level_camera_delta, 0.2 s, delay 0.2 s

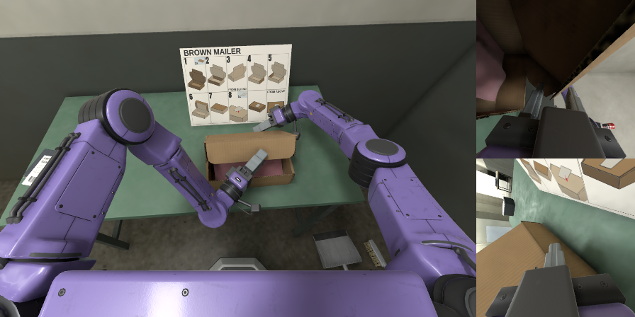R 75 622 516, -82 57 -7, 46 72 53, 0. L 70 534 331, 65 -14 74, 1 -98 -19, 45. Base. Head 0 58. Camera 1514, 0 85 52, 100 0 0

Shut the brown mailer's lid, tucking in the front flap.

R500501500500500500500 L501516492454499497506 B500500500
